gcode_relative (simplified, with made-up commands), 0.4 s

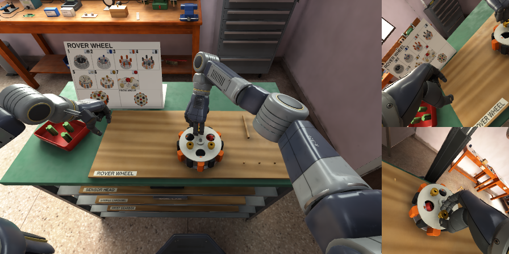R 519 -35 102, 0 0 -100, -96 26 0, 18, tips 14 30 124, 24 62 125, 6 64 125, -10 43 56, -22 41 51. L 474 296 173, 0 0 -100, -96 26 0, 23, tips 15 -20 125, 15 -73 126, 7 -44 74, -10 -40 66, -21 -39 60. Base. Head 0 52. Camera 109 2 639, 61 0 -79, 0 -100 0

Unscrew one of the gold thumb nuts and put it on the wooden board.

T1 G91 G1 X0.3 Y0.1 Z4.5 A0.0 B0.0 C0.0 S2.8
T1 M100 (thumb) 0.8 -2.4 1.0
T1 M100 (index) 0.5 1.9 0.4
T2 G91 G1 X0.0 Y0.0 Z0.0 A0.0 B0.0 C0.0 S23.2
